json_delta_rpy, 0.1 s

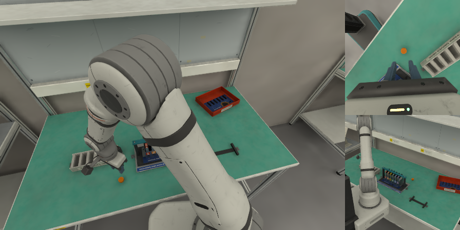R 315 363 126, 0 -1 -100, 50 87 -1, 33. Base. Camera 3 146 775, 68 -4 -73, -5 -100 0

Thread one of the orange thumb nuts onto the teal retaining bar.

{"arm": {"position": {"x": -1.5, "y": 2.0, "z": -19.6}, "rotation": {"roll": 0.1, "pitch": 0.2, "yaw": 0.5}}}
